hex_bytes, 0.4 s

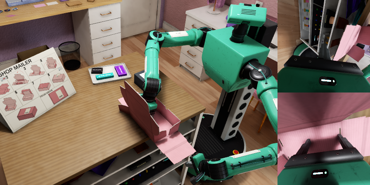R 60 987 971, -15 98 -10, -55 0 84, 96. L 276 1045 711, -39 71 59, -39 -71 59, 0. Base. Camera 1864, 2 64 77, 100 -3 0

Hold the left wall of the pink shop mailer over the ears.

8008008008008008001F580799A813800800800FFF800800800
